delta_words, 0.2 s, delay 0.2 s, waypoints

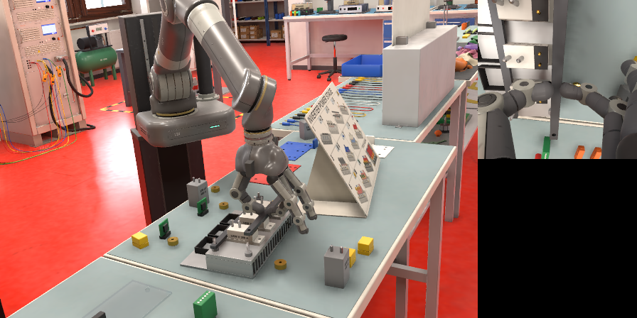R 19 506 1043, 3 100 5, 91 -1 -42, 7, tips 0 -17 157, 30 96 176, 0 13 160, -30 95 176. Base. Camera 606, -3 34 94, 100 8 0

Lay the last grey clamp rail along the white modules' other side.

R left 5 down 14 away 3 tipaway 0 close 7t500518489i500500500m500471478r500501500 B500500500
